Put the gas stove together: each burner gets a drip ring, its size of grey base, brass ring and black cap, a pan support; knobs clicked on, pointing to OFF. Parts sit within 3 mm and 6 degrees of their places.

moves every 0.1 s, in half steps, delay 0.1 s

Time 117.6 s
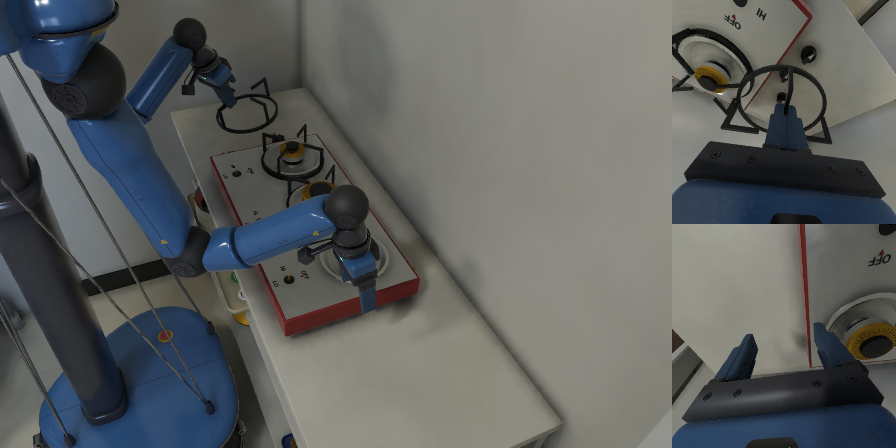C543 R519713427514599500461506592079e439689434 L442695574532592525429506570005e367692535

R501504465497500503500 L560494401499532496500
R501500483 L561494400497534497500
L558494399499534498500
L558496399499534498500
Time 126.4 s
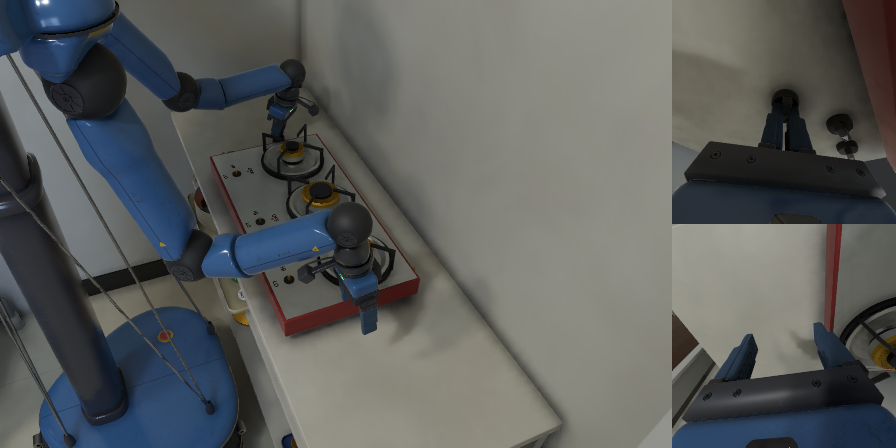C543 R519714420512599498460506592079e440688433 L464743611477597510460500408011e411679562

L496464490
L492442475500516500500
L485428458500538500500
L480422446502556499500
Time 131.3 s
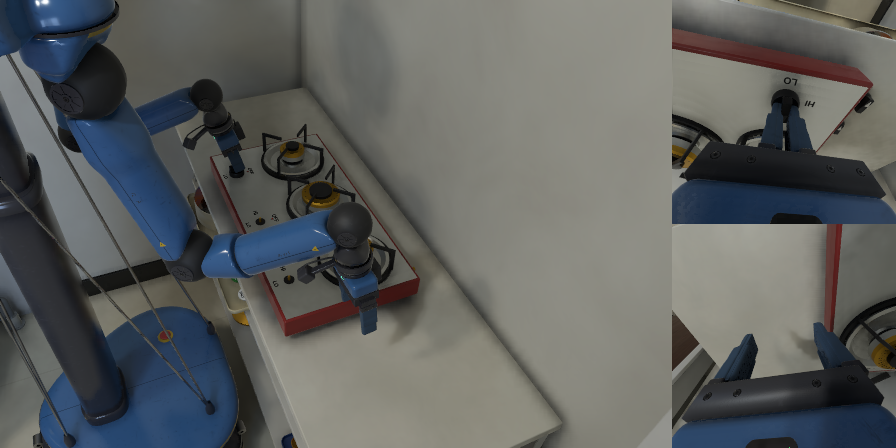C543 R519714420512599498460506592079e440688433 L445725548523597510460500592014e355691534

hold
L501488502
L501464504
L502460524497500505504
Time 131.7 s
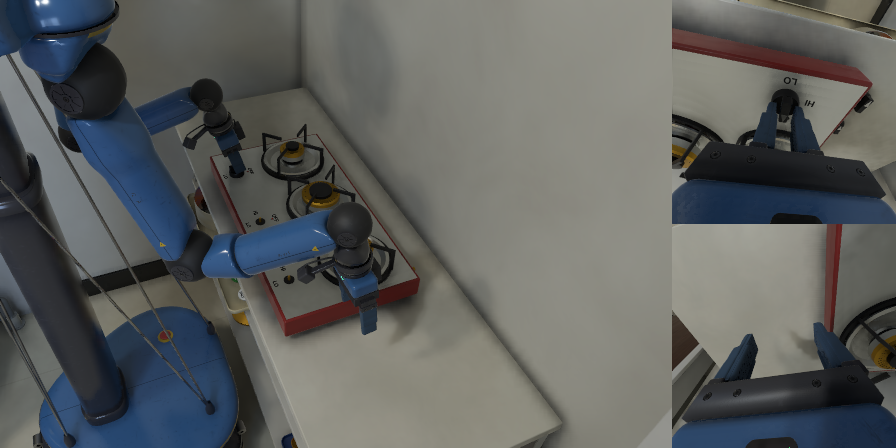C543 R519714420512599498460506592079e440688433 L445724548523597510460500592023e356691534

L506476556495498512500
L511494580493498517500
L513506595492496518500
L513514597493496517500
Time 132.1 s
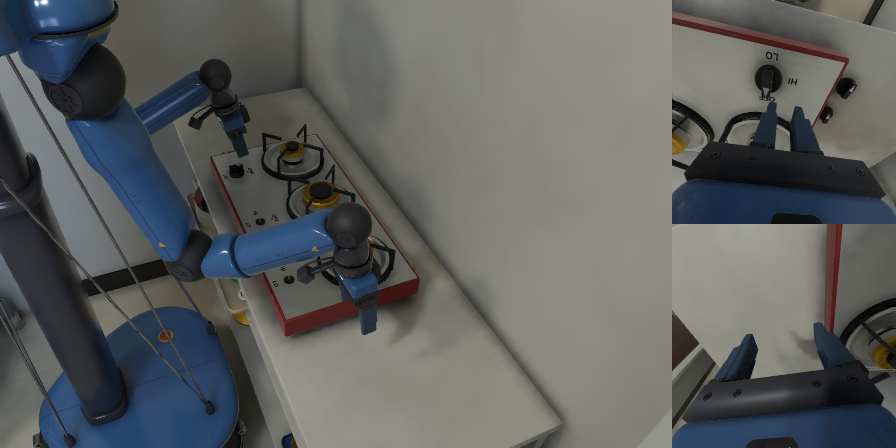C543 R519714420512599499460506592079e440688433 L447719559516599507459500591023e367692535

L512520593496496514500
L511526589498496513500
L512530590497496515500
L507540576496496520500
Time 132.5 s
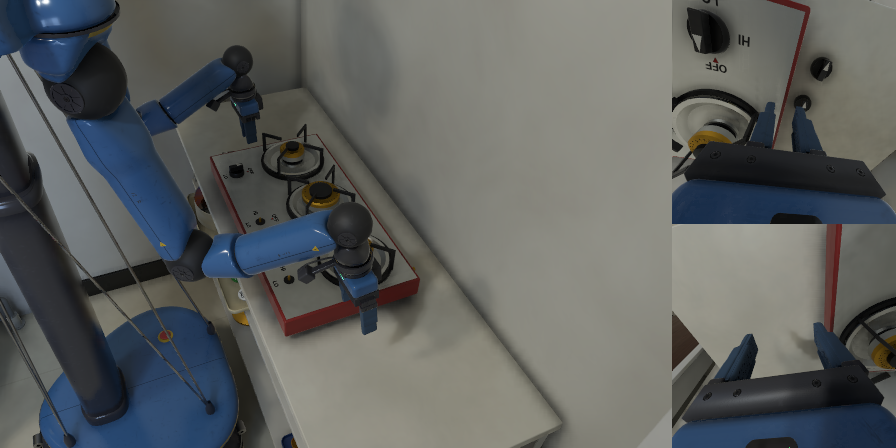C543 R519714420512599498460506592079e440688433 L450723580504600502456500590027e381692542

L502554546491498523500
L499550520490498522500
L498530504493498514500
L499514498497500505500
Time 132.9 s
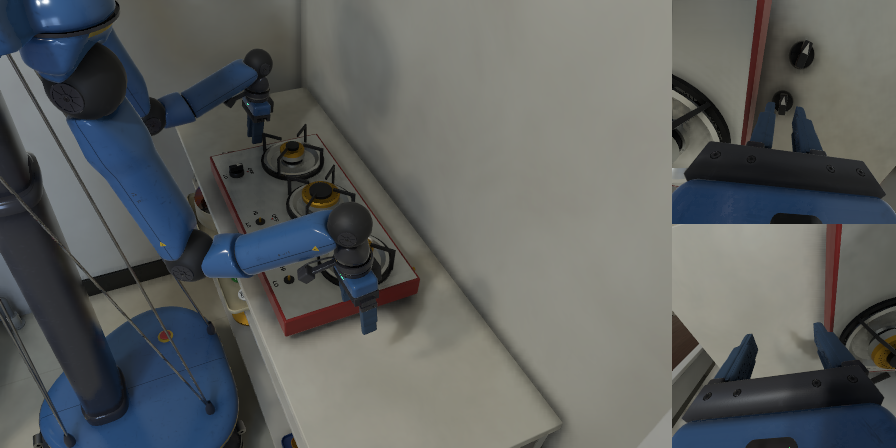C543 R519714421512599498460506592079e440688433 L450734591487599495455499589027e392688551

hold
hold
hold
hold
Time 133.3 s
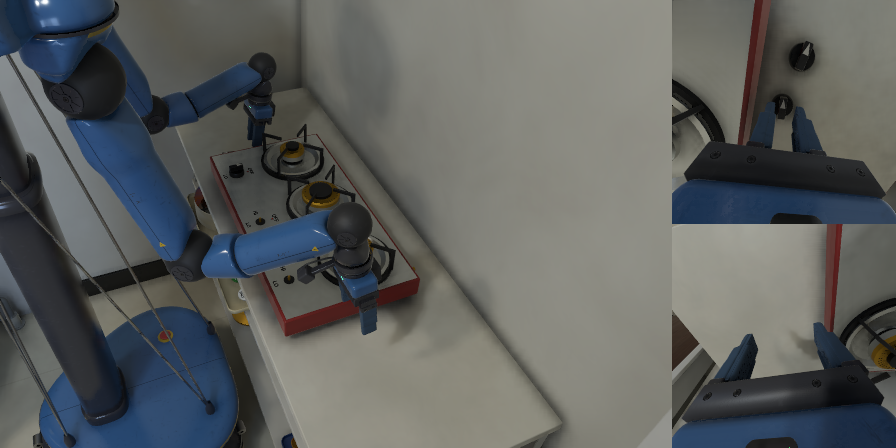C543 R519714420512599498460506592079e440688433 L450735591486599494455499589027e393688551

hold
L497518497495496507500
L495534494491494513500
L497536497492496512500
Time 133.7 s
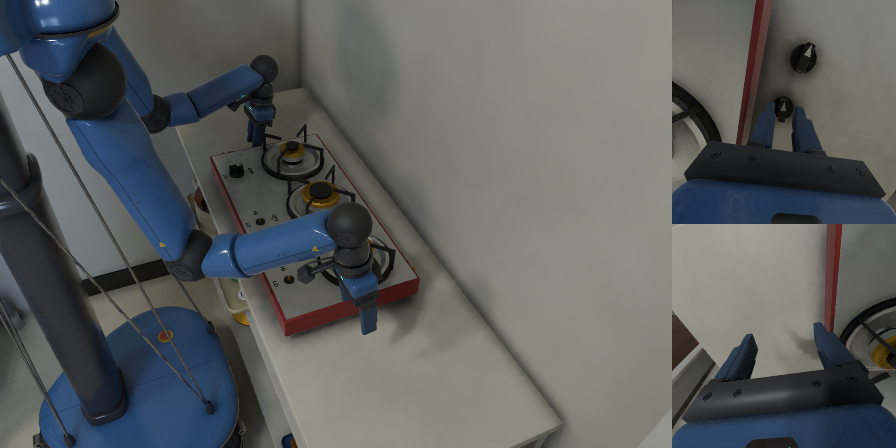C543 R519714420512599498460506592079e440688433 L450738591482598491453500588027e393688552

L499530498497498505473
L500516500
L499506498
hold
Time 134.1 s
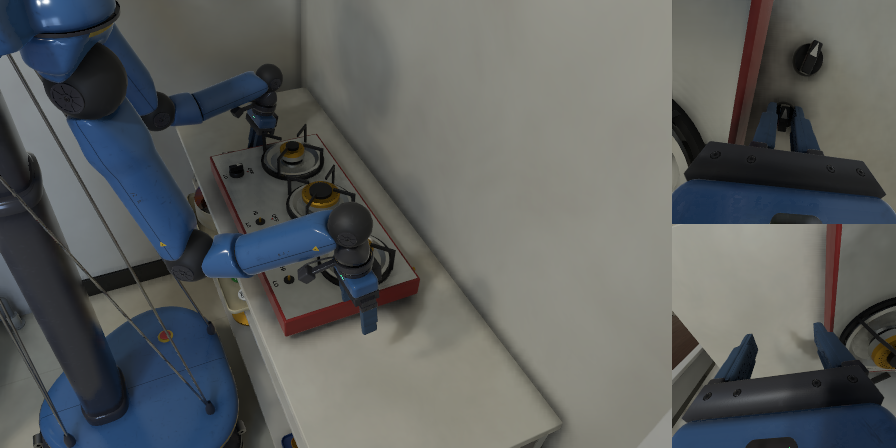C543 R519714420512599498460506592079e440688433 L450743590478597488452500588012e396687553

hold
hold
L498494501
L492474497505504493500
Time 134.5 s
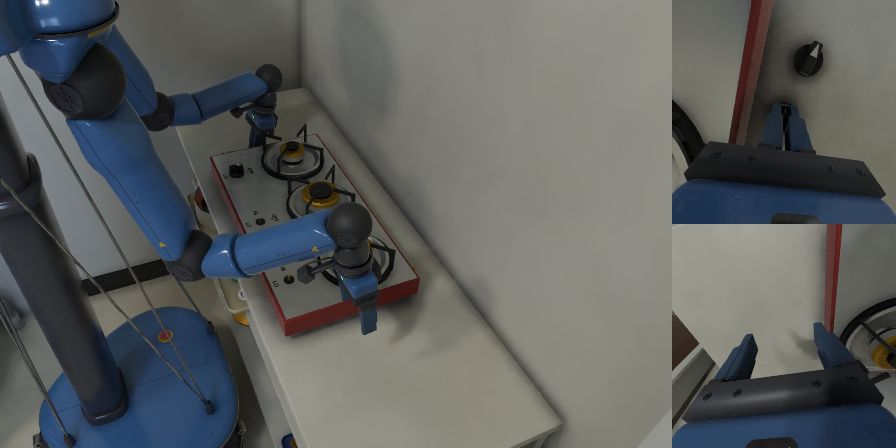C543 R519714420512599498460506592079e440688433 L449743590478597488452500588011e396687553

L484452490511510485500
L465438478517526480500
L447430466522544476500
L435432458521556482500
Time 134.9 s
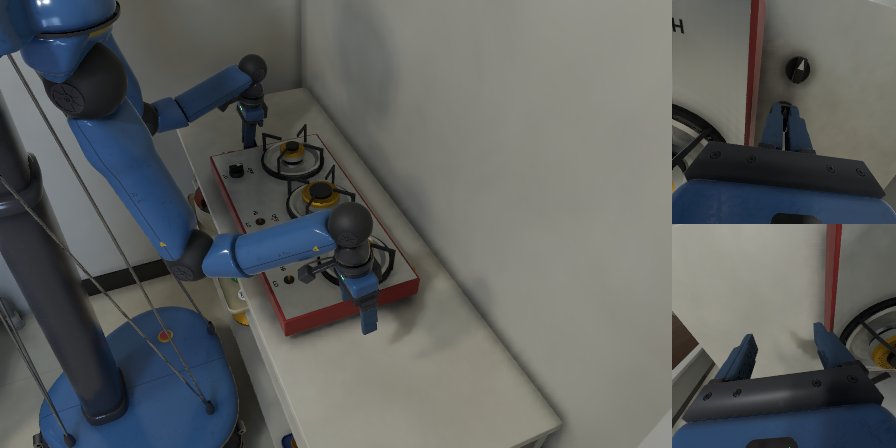C543 R519714421512599498460506592079e440688433 L444732587490600500465496594011e387690547

L428440456521562490500
L425454453517568501500
L424466449515574508500
L434476446512576514500
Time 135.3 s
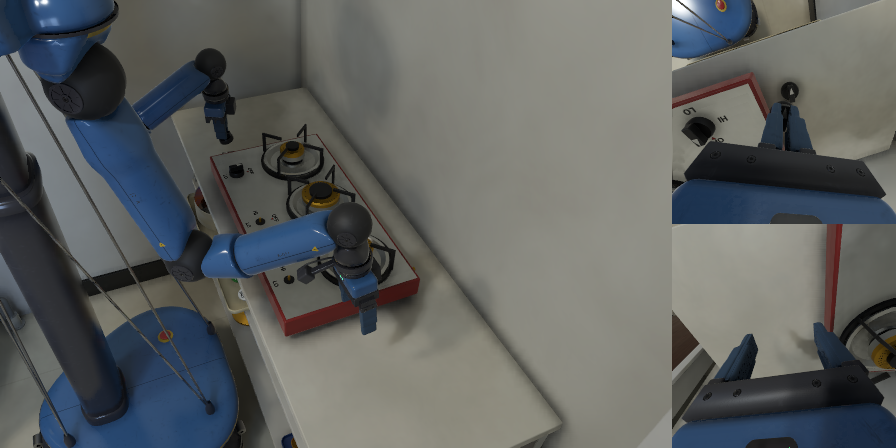C543 R519714420512599498460506592079e440688433 L428720577500599517513483598011e365692533

L455482441510574515500
L489484435508574512500
L523484432507576508500
L543486431505576506500
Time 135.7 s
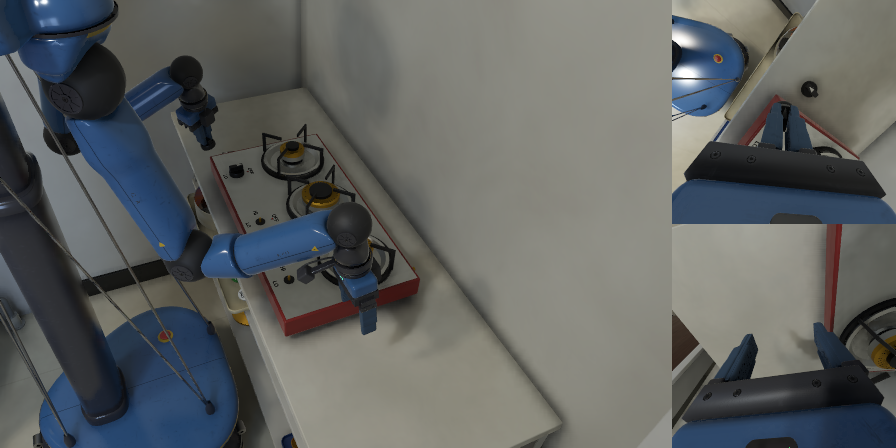C543 R519714420512599498460506592079e440688433 L422716563503597524565480573011e349690529

L552488429505576503500
L556490428505574503500
L558492426507574505500
L557496425507576508500
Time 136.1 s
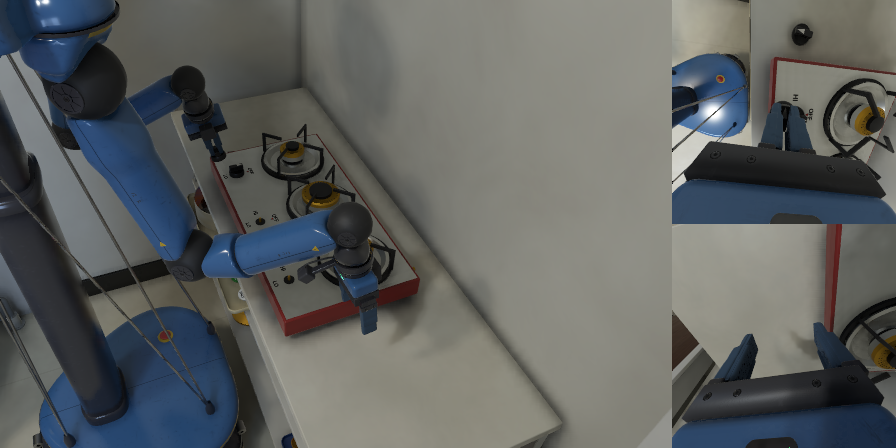C543 R519714420512599498460506592079e440688433 L434713546515596524597481517011e354691537

L558498423507576508500
L561500421508576509500
L561500418508576509500
L562500415508574509500
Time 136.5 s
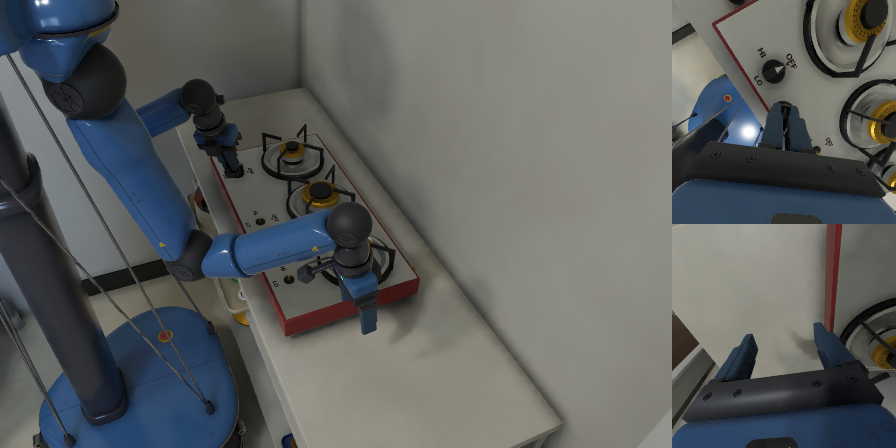C543 R519714420512599498460506592079e440688433 L445713531520596521593488466011e363692538

L563500411508574509500
L563500408506570510500
L560504414505564512500
L549520431504554507500
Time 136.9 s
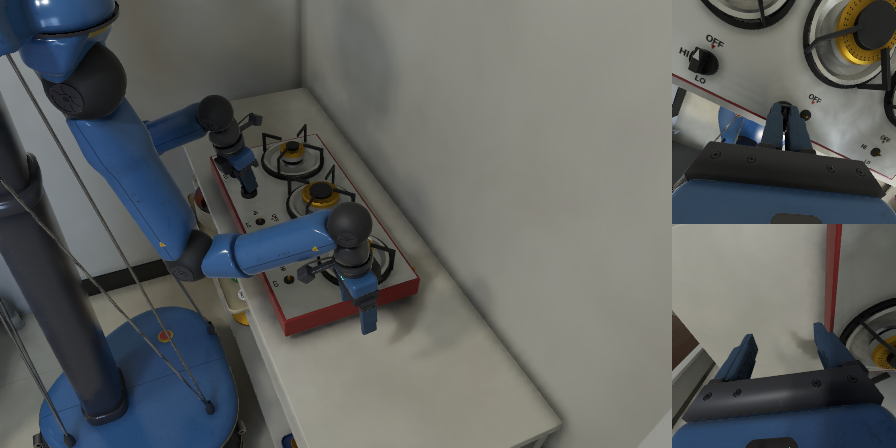C543 R519714420512599498460506592079e440688433 L459713511522596515562498422011e378692532

L535532451501540504500
L517528474498522501500
L506516492499508498500
L500506500
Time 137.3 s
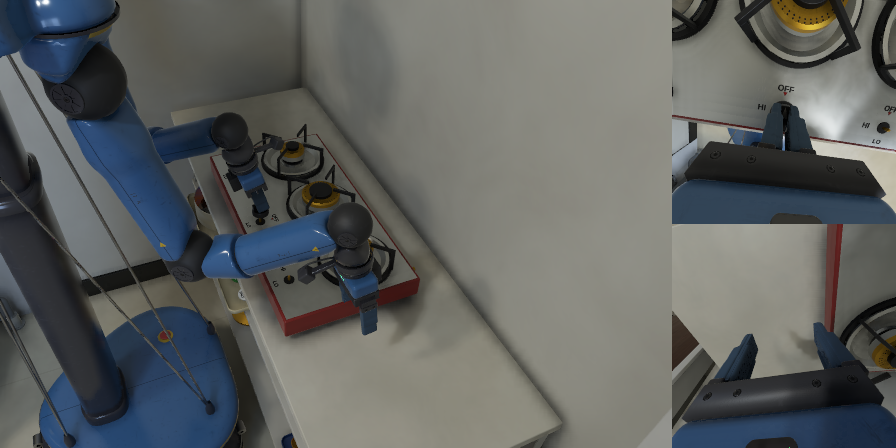C543 R519714420512599498460506592079e440688433 L465719502523597510540500408011e385691529

L500502500500500500500
hold
hold
hold
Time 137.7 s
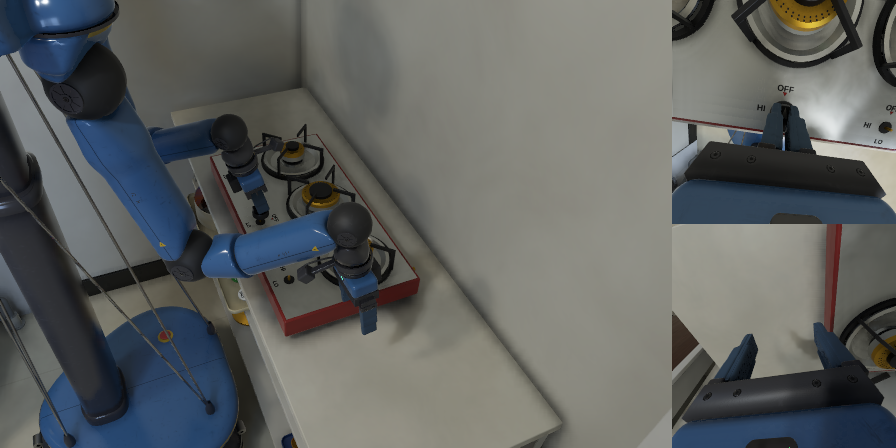C543 R519714420512599498460506592079e440688433 L465720502523597510540500408011e385691529

hold
L498506501
L500514500
L500518500
L500520500
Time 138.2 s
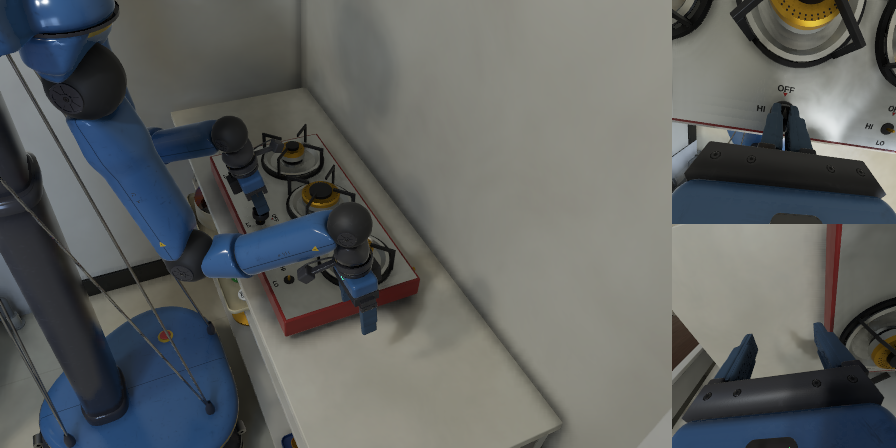C543 R519714420512599498460506592079e440688433 L465721502523597510540500408011e384691529

L500522500
L501524502
L504524502
L505524503
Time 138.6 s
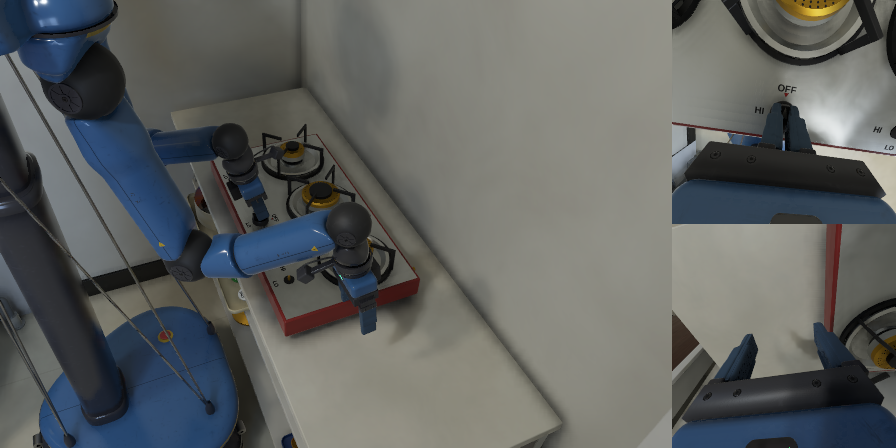C543 R519714420513599498460506592079e440688433 L465725502523597510540500408011e383691530

L505528503
hold
L505516503
L504504502
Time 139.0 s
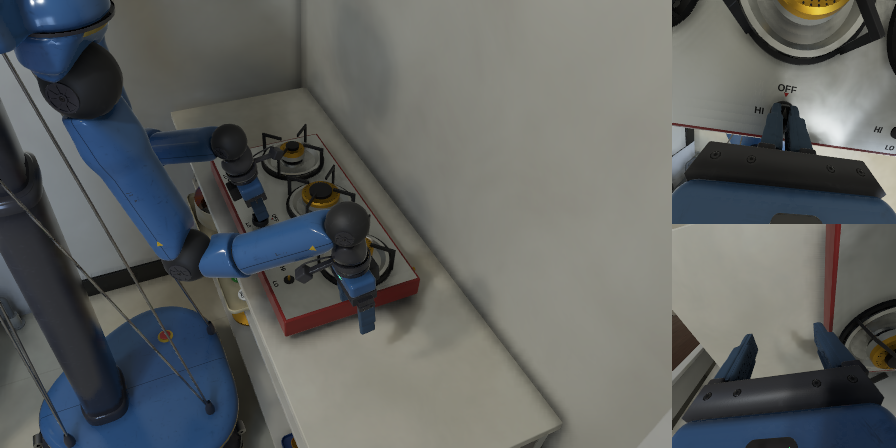C543 R518714420513599498460506592079e440688433 L465725502523597510540500408011e383691530

L504500502
hold
hold
hold
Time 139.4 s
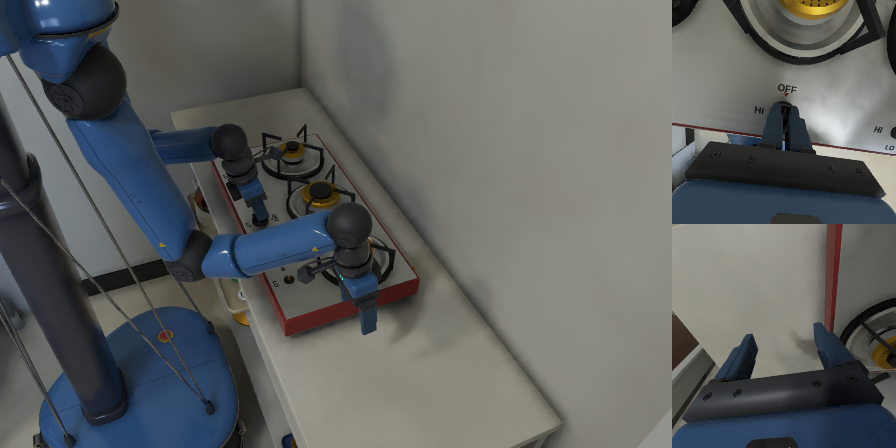C543 R519714420512599498460506592079e440688433 L465725502523597510540500408011e382692530

L501500502500500500500
hold
hold
hold
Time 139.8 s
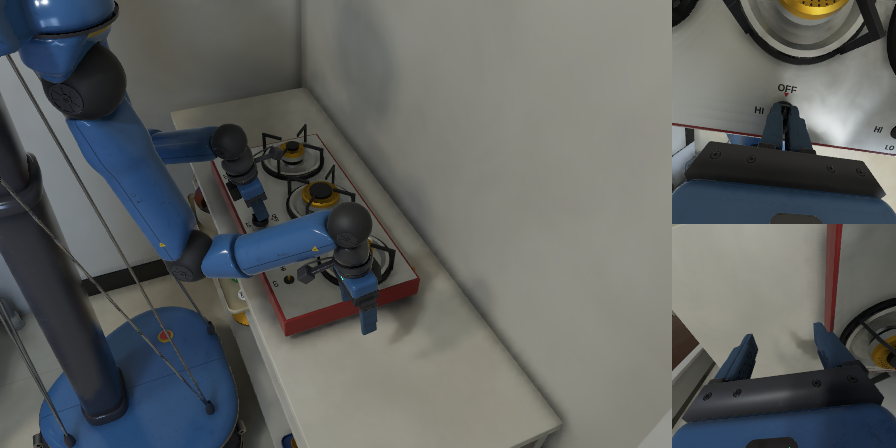C543 R519714420512599498460506592079e440688433 L465725502523597510540500408011e382691530

L501500502500500500512
hold
hold
hold
L500500500
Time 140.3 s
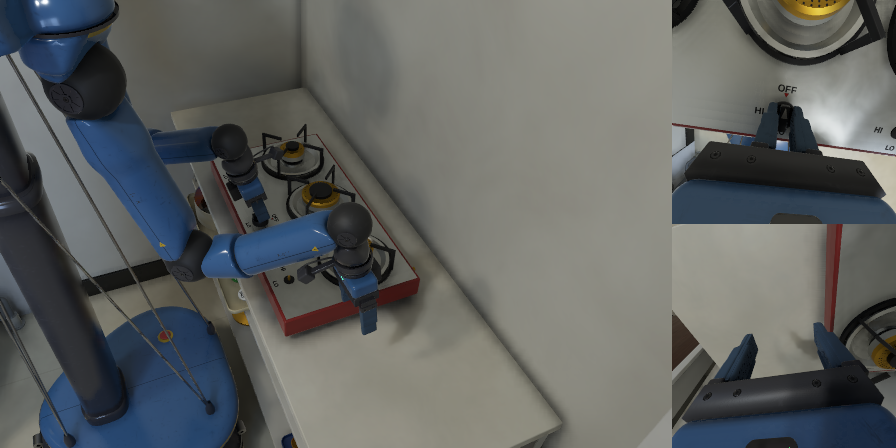C543 R519714420512599498460506592079e440688433 L465726502523597510540500408023e382691530

hold
L499498498
L500480503
L501460507500498500504
L491464529500484503500
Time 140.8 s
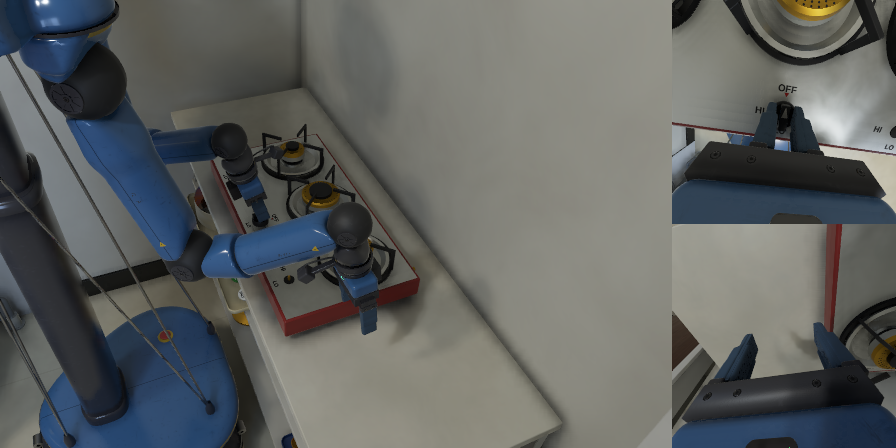C543 R519714420512599498460506592079e440688433 L465724502523597510540500408023e383691530

L477480559497466505500
L469492577494448505500
L466496583490436504500
L466500580487432500500
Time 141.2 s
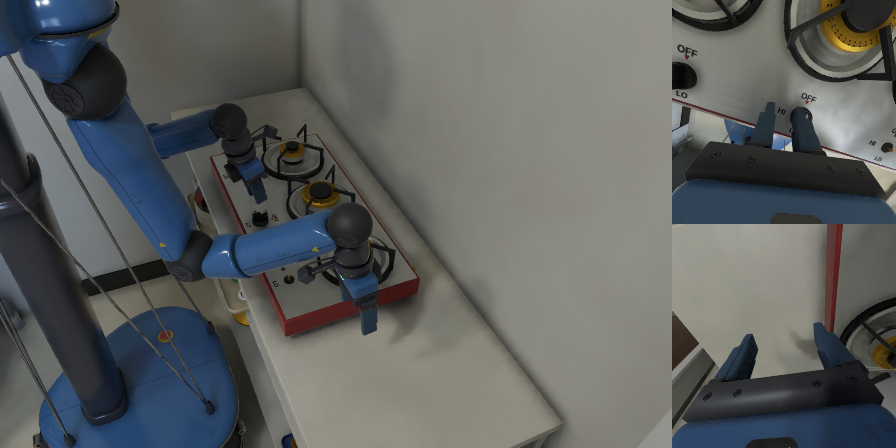C543 R519714420512599498460506592079e440688433 L460718516517598512566498425027e379692533

L469502571487430498500
L472500566486430496500
L474500562486432496500
L476500561486432496500
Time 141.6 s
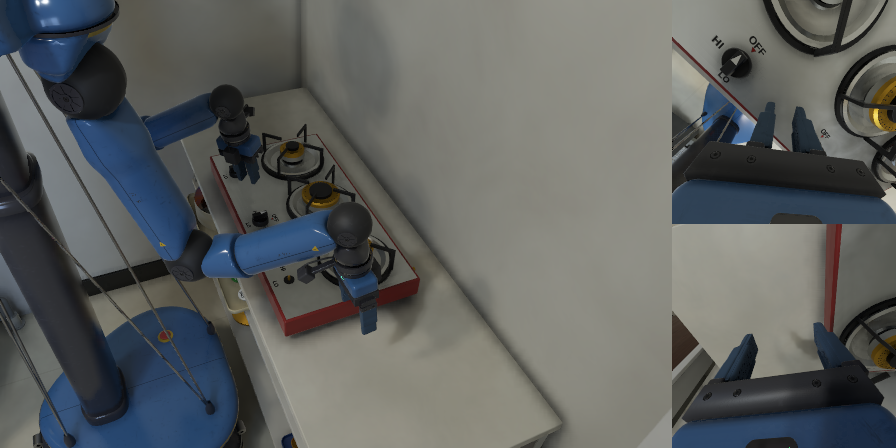C543 R519714420512599498460506592079e440688433 L454718530513599509593491463027e374692535

L477500559486432496500
L476500558485432497500
L477500556485434497500
L477500556485434497500
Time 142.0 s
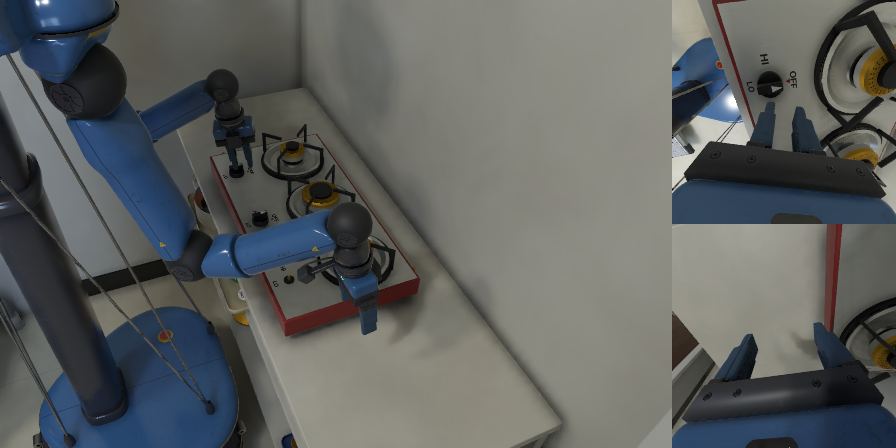C543 R519714420512599498460506592079e440688433 L449718543512599504598487516027e369692536

L477500556486432499500
L479500558486432499500
L477500559486432499500
L477506559487432500500
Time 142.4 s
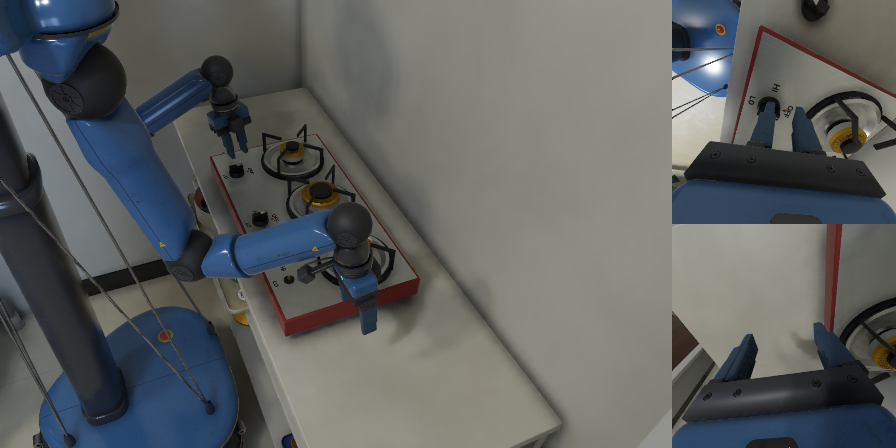C543 R519714420512599498460506592079e440688433 L444719556513599498576491564027e366692535

L476514561487432503500
L477518562489432499500
L478522566495430494500
L475528572498430491500
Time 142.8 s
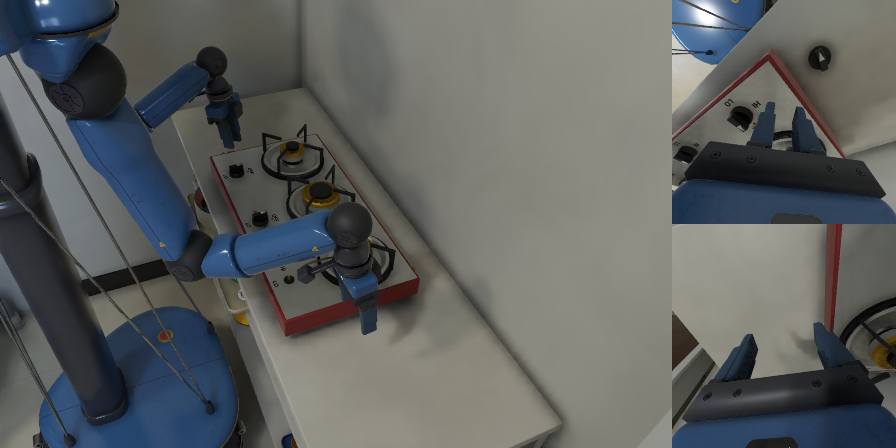C543 R519714420512599498460506592079e440688433 L439721570515599495533500594027e366692534

L473534576499432490500
L480544560502442490500
L488552535502456493500
L495540515503476497500
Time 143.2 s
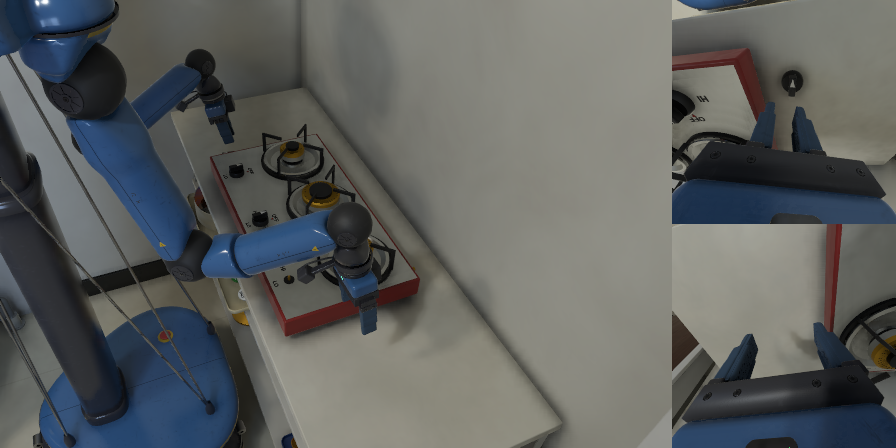C543 R519714420512599498460506592079e440688433 L433731585523597504479501598027e363692529

L500522503503492497500
L500510500502498499500
hold
L500498500
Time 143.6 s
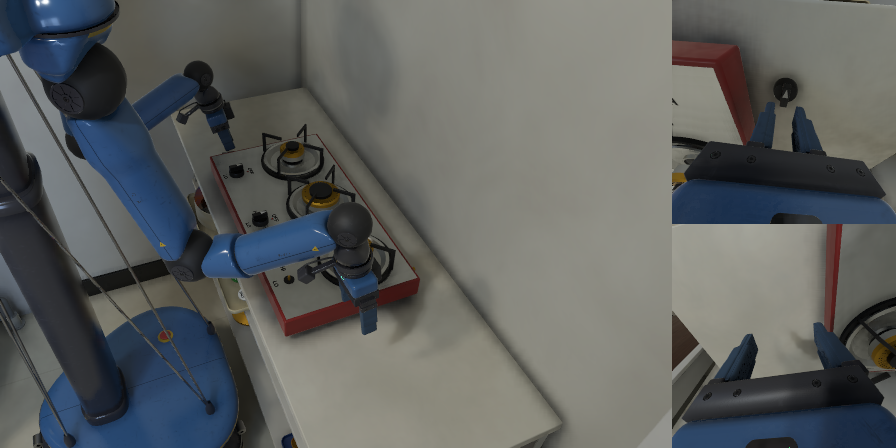C543 R519714420512599498460506592079e440688433 L433735587524597507472500596027e362692528

hold
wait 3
L502500499
hold
hold
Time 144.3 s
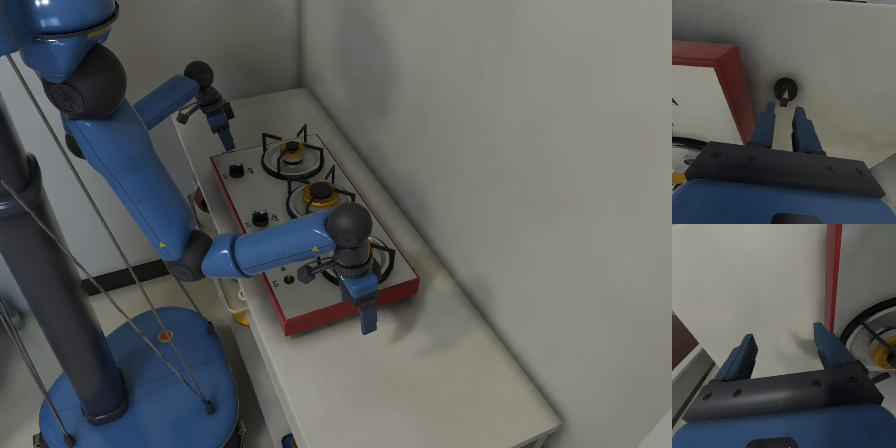C543 R519714420512599498460506592079e440688433 L433735586524597507472500596027e362692528

L502518499
L503536497500502500500
L502538499
L500530500500500500473
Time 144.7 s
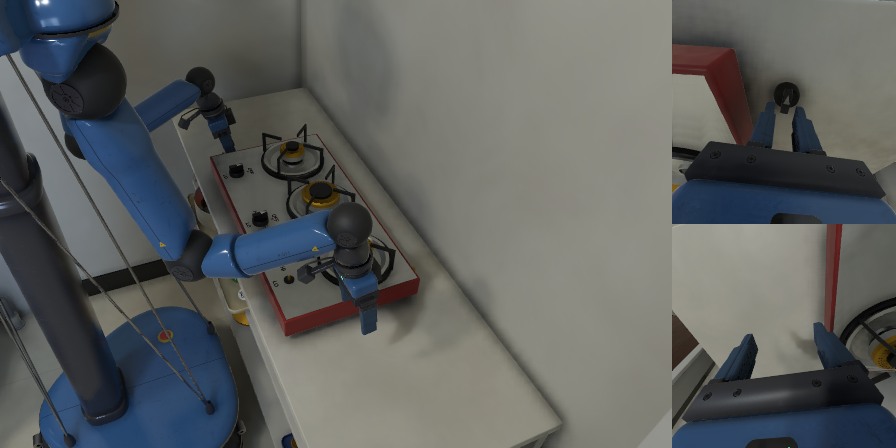C543 R519714420512599498460506592079e440688433 L434740586524597507473500596027e361692528

L500518500
hold
hold
hold
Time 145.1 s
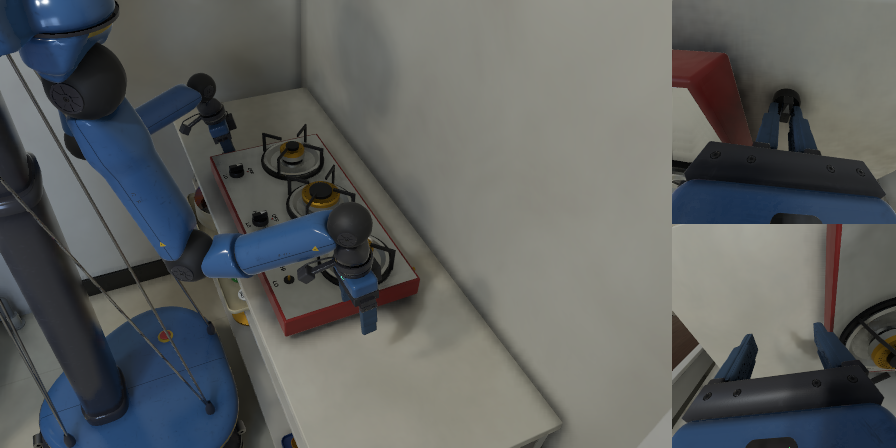C543 R519714420512599498460506592079e440688433 L434743586524597507473500596012e361692528

hold
L500494500
L500470497500502500500
L502444493500506500500
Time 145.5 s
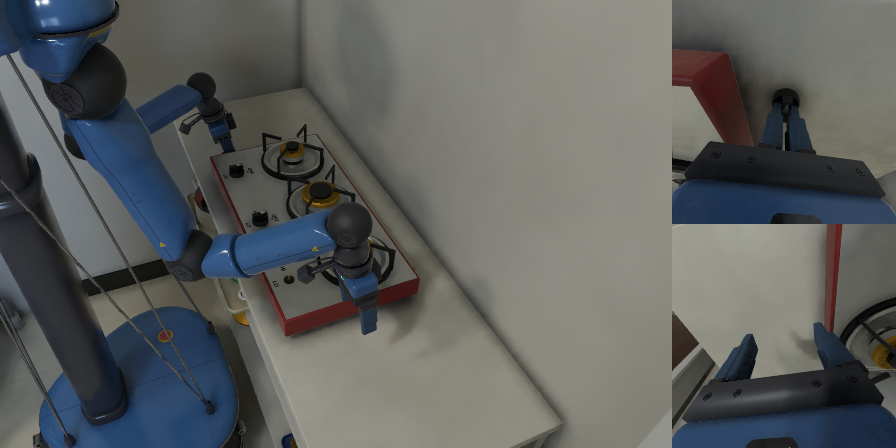C543 R519714420512599498460506592079e440688433 L434742586524597507473500596011e361692528

L507420481500520500500
L512406468500534500500
L521414448498544501500
L528432425498552501500
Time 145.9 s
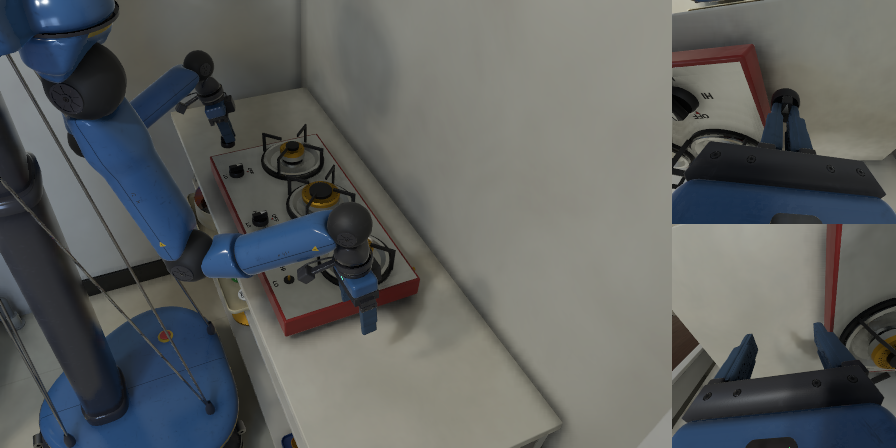C543 R519714420512599498460506592079e440688433 L436722579525597501496500600011e363692531

L535450409500556500500
L538466401500560500500
L539478395499564498500
L540486394499566498500
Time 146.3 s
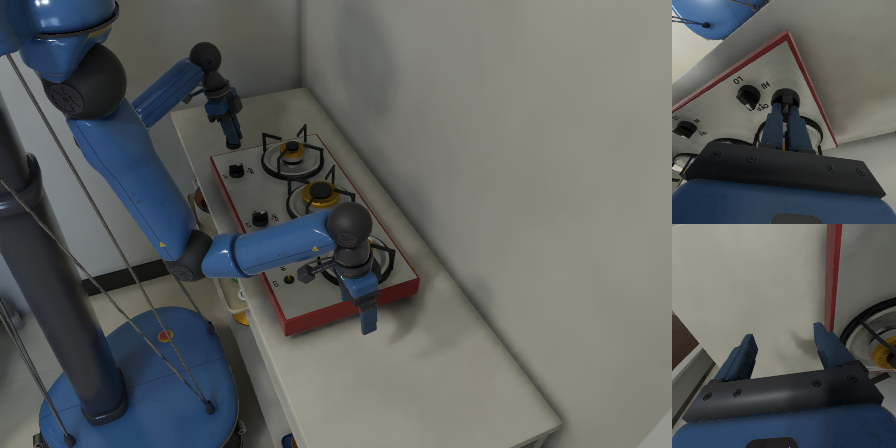C543 R519714420512599498460506592079e440688433 L443714561523597493534499594011e365692533

L540494394500568497500
L540498394500572494500
L539500392499574493500
L538500394499574493500
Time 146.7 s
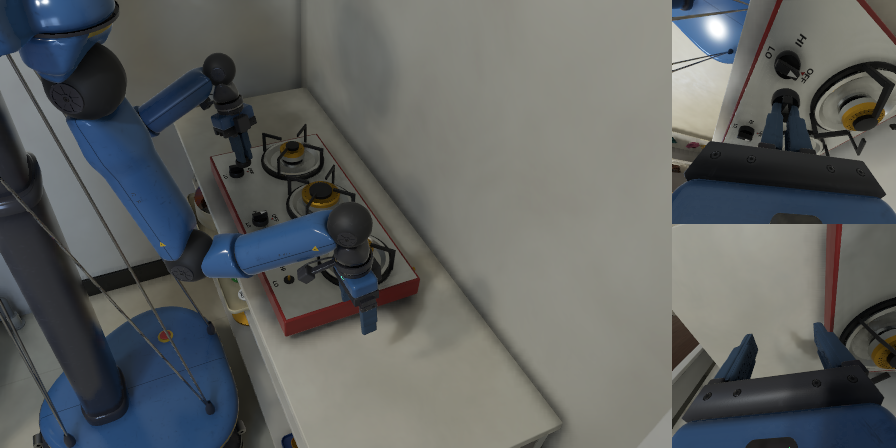C543 R519714420512599498460506592079e440688433 L452713538519597483577496564011e369692536

L539500395502574493500
L539500395503574492500
L538500394502574493500
L538500394502574493500
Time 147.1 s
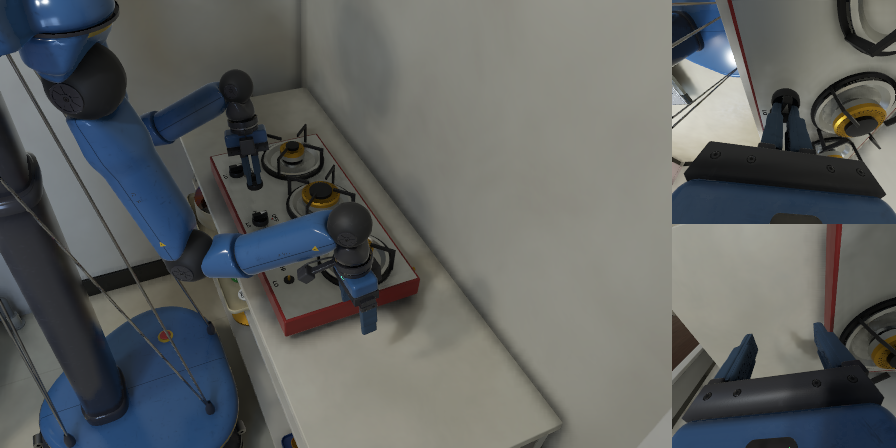C543 R519714420512599498460506592079e440688433 L460713515512596476599491514011e380692535

L539500395502572493500
L537500396503570495500
L537500396503568497500
L537500396504564499500
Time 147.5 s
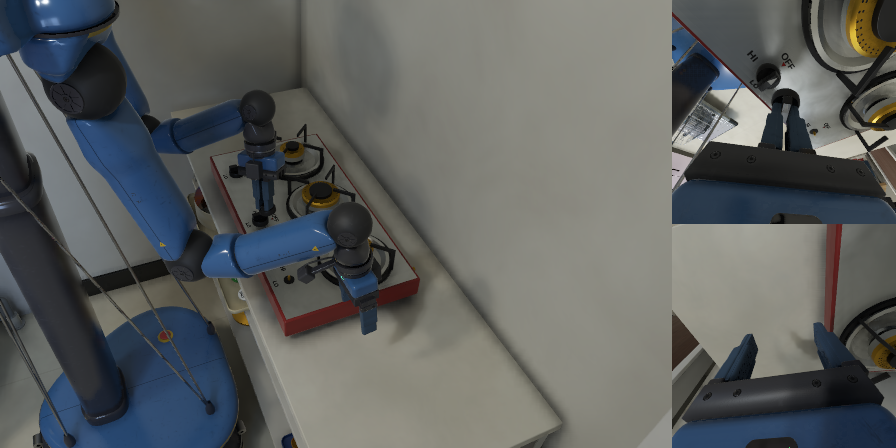C543 R519714420512599498460506592079e440688433 L468713492502597475591488461011e395689529

L537500399504560502500
L536500401505558506500
L532502406508552512500
L530504413509544516500
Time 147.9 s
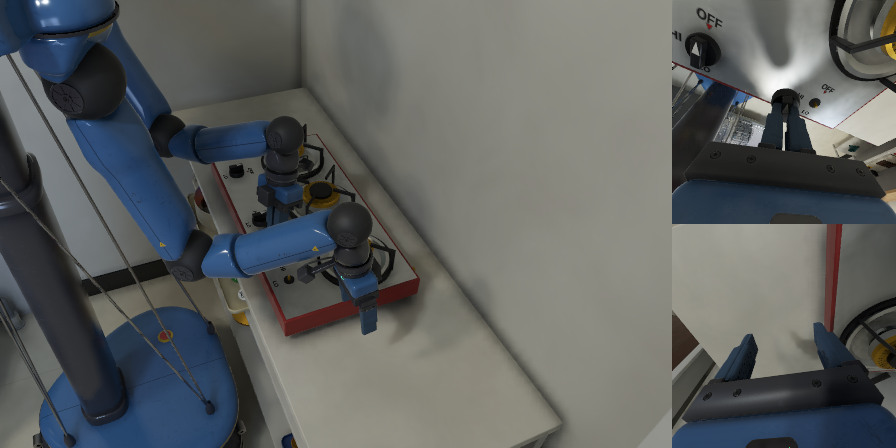C543 R519714420512599498460507592079e440688433 L476713470488597481565493424011e412680517

L527514427506538510500
L520528443503534503500
L511530467500522500500
L505520485499510498500
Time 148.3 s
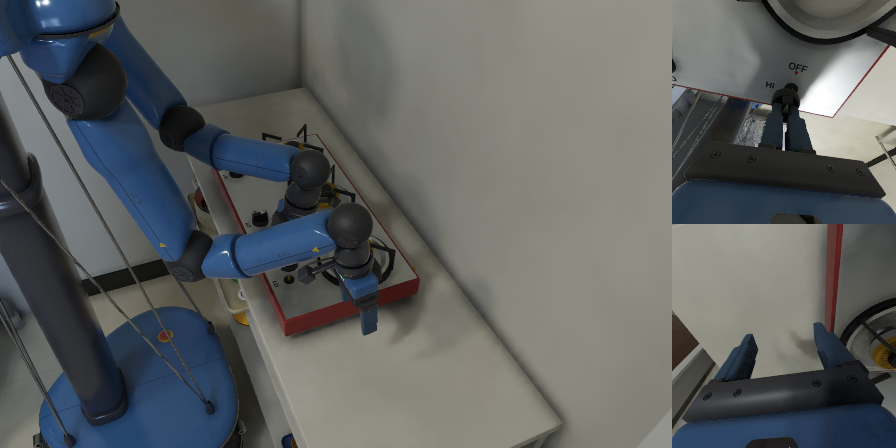C543 R519714420512599498460506592079e440688433 L482718455477597490541501409011e426664502

L502512496
L500504500
hold
hold
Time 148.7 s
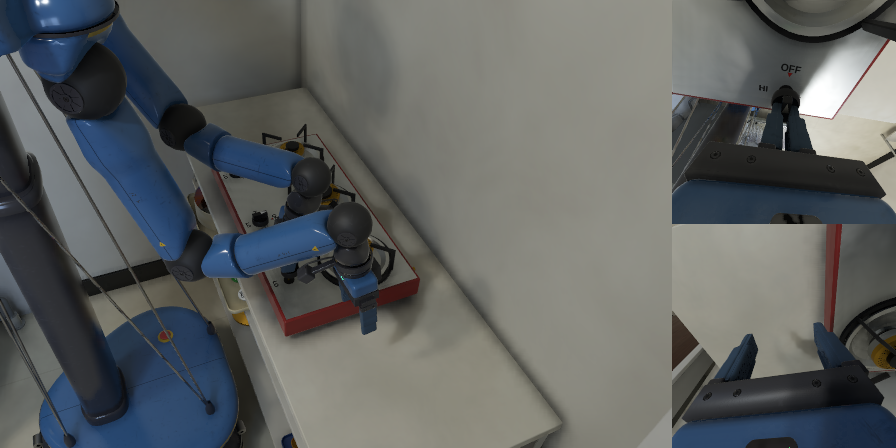C543 R519714420512599498460506592079e440688433 L482719455477597490540500408011e427664502

L497508500
L496514498
L496518498
L500520500
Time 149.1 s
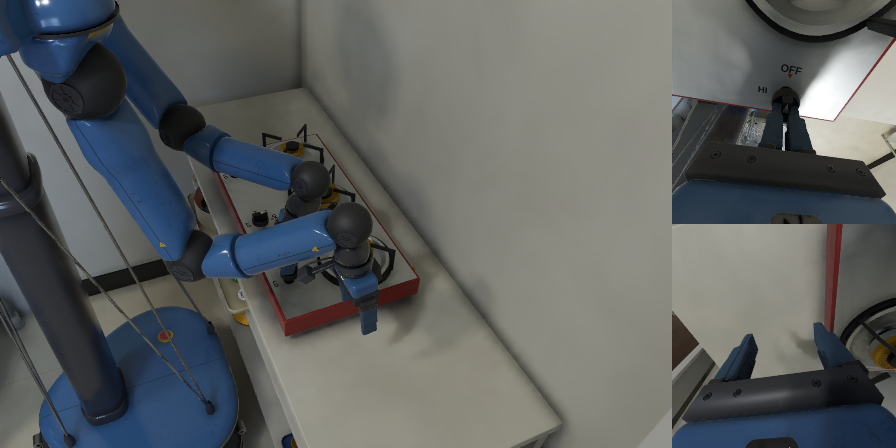C543 R519714420512599498460506592079e440688433 L481722455477597490540500408011e426664502

L500522500
L500520500
L497520500
L497524500
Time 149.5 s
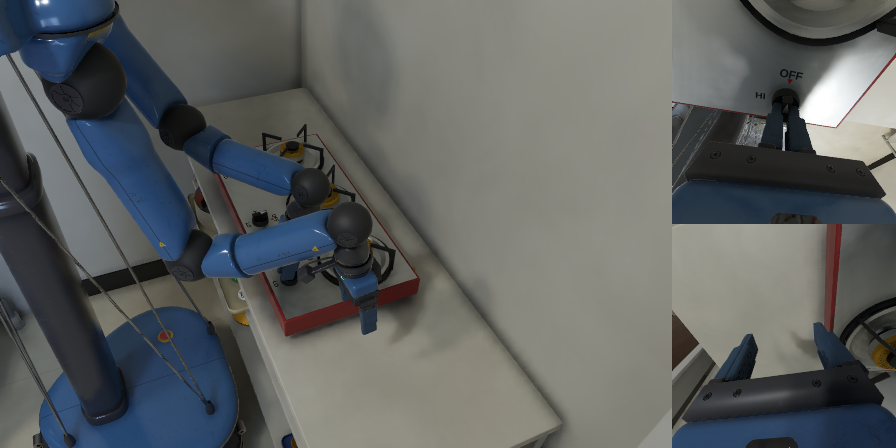C543 R519714420512599498460506592079e440688433 L481725455477597490540500408011e426664502

L497528500
hold
L500516500
L500504500
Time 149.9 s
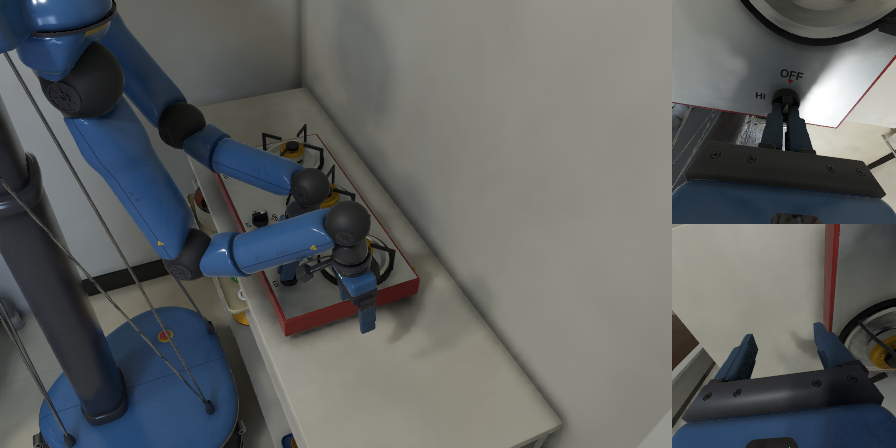C543 R519714421513599498460507592079e440688433 L481725455477597490540500408011e427663501

L500500500
hold
hold
L500498500500500500500
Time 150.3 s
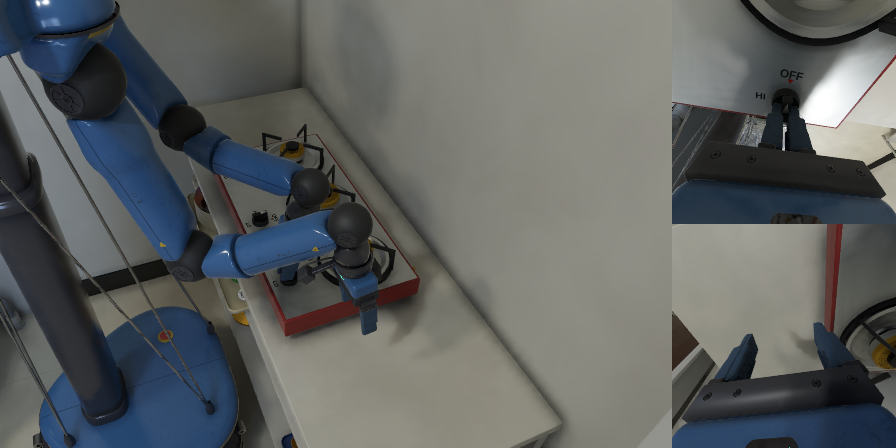C543 R519714420512599498460506592079e440688433 L481725455477597490540500408011e426664502

hold
hold
hold
L500500500500500500512
hold
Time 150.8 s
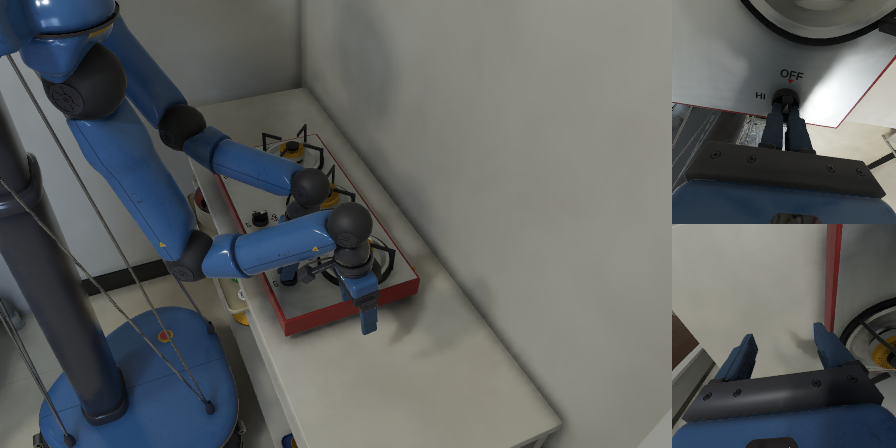C543 R519714420512599498460506592079e440688433 L481725455477597490540500408011e426664502

hold
hold
L498498501
L498478504
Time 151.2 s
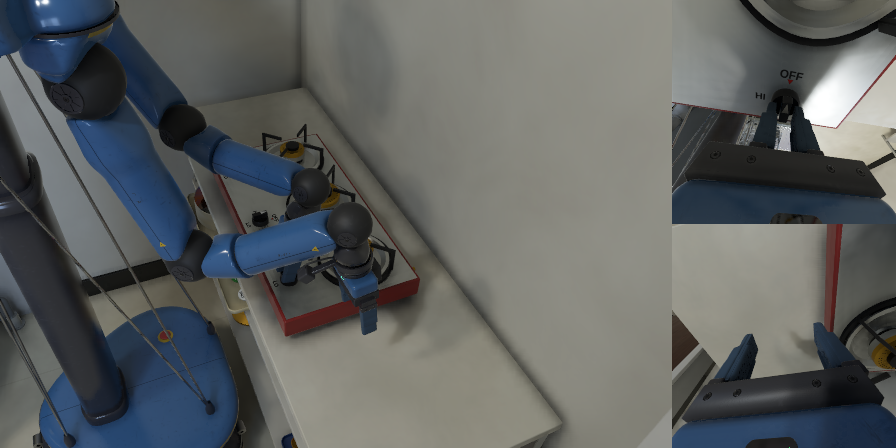C543 R519714420512599498460506592079e440688433 L481725455477597490540500408023e426664502

L498454507500500500540
L491446526498500494540
L481452551494500487540
L475458566490500479529
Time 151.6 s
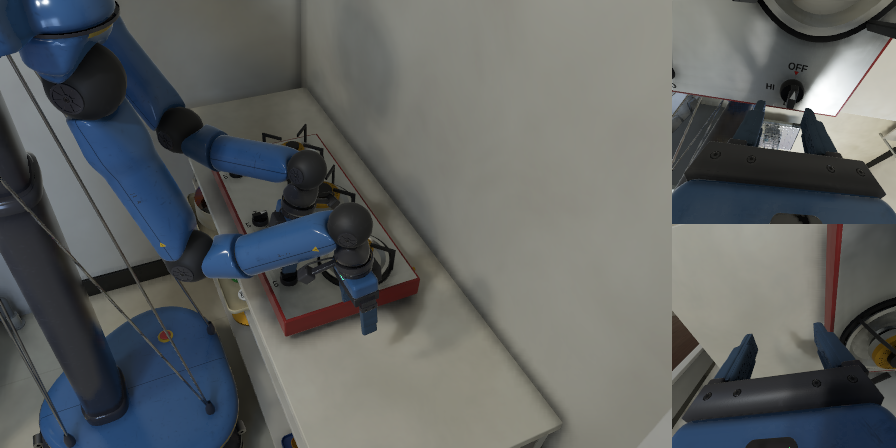C543 R519714420512599499460506592079e440688433 L480716459480597489540497408059e424667504

L475462572486500472500
L476466573485500468500
L477468568489500469500
L480472557493500477500
